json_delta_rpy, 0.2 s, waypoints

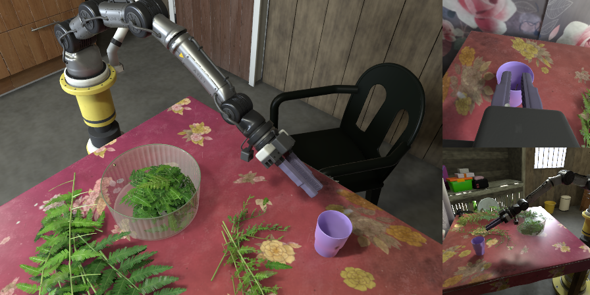R 804 63 170, 88 7 -47, 8 -100 0, 13. Camera 999 -436 768, -49 53 -69, 73 69 0

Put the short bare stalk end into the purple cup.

{"arm": {"position": {"x": -2.4, "y": -1.0, "z": 1.8}, "rotation": {"roll": -0.3, "pitch": 0.3, "yaw": -0.1}}}
